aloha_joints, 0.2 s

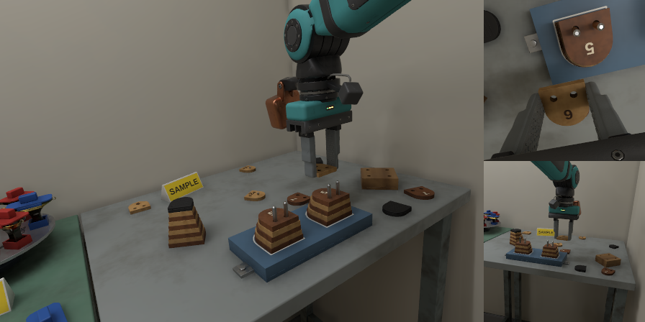R joints -16 -4 111 -1 72 -8, 582 151 92, 1 -1 -100, -42 91 -1, 44. Camera 93 328 263, 96 -7 -28, -10 -99 -11
[-0.285, -0.073, 1.944, -0.010, 1.261, -0.148, 0.40]

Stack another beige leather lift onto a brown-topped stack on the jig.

[-0.427, -0.140, 1.971, -0.001, 1.308, -0.016, 0.30]
